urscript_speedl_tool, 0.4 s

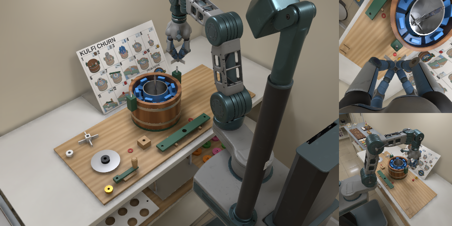R 39 797 1245, -1 100 1, -70 -1 72, 13, tips 0 -15 156, 15 0 157, 0 16 157, -17 0 157. Base. Camera 1039, 0 68 74, 100 0 0

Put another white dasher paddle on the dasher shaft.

speedl(in_tool([0.206, -0.034, -0.089, 0.02, 0.01, 0.04]), a=5)
rq_move(255)
set_thumb([0.000, 0.000, 0.000])
set_index([0.000, 0.000, 0.000])
set_middle([0.000, 0.000, 0.000])
set_ring([0.000, 0.000, 0.000])
set_base([0.000, 0.000, 0.000])
